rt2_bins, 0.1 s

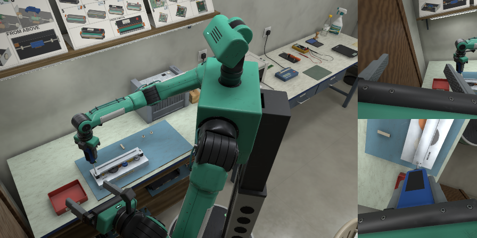R 658 13 230, 0 -1 -100, -97 24 -1, 42. L 395 462 625, 89 -45 -7, -44 -81 -38, 110. Base. Camera 101 849 1278, 11 -74 -66, -99 -17 2

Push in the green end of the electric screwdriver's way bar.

0 128 128 128 128 128 127 181 128 128 128 128 128 128 0 128 128 128
